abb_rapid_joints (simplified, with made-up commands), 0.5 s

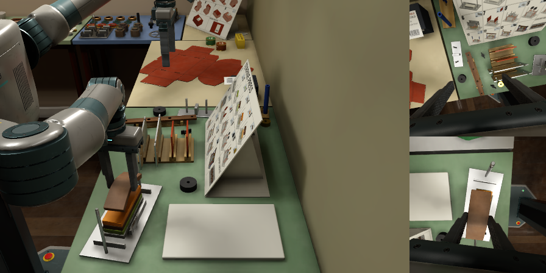R joints 102 37 -103 134 -88 79 13, 429 -136 128, 1 0 -100, -99 12 -1, 53. L joints 121 62 -101 116 110 -98 55, 492 348 291, 0 0 -100, 0 -100 0, 128. Torso joints 723. Base. Camera 694 -874 758, -6 84 -54, 100 6 -1
T_ROB_R: MoveAbsJ [102.0,36.8,-102.5,134.5,-87.7,79.4,13.5], v10, fine, tool0;
T_ROB_R: g_MoveTo 53.0;
T_ROB_L: MoveAbsJ [120.7,61.7,-100.6,116.4,110.3,-98.3,54.9], v10, fine, tool0;
T_ROB_L: g_MoveTo 128.0;
Set_torso [723.4];
Set_base [0.0,0.0,0.0];

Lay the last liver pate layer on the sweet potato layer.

T_ROB_R: MoveAbsJ [100.3,36.2,-103.6,135.7,-89.9,78.8,16.0], v40, fine, tool0;
T_ROB_R: g_MoveTo 51.8;
T_ROB_L: MoveAbsJ [120.6,61.7,-100.6,116.6,110.2,-98.2,55.0], v10, fine, tool0;
Set_base [-0.1,0.0,0.0];
